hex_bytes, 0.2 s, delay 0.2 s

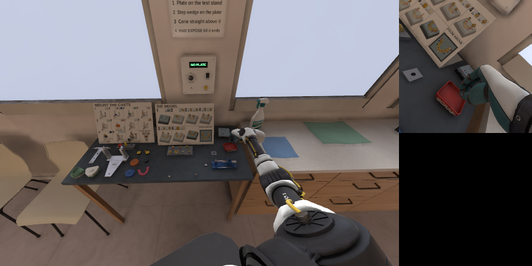R 228 656 668, -12 97 23, -42 -26 87, 1, tips 15 38 124, 24 53 126, 6 54 125, -10 41 61, -21 40 56. Base. Head -26 41. Camera 728, 0 66 75, 100 0 0

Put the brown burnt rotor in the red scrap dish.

80C7E888A800800800FFF7EE80280580080080080D80480D800800800800800800800800800800800
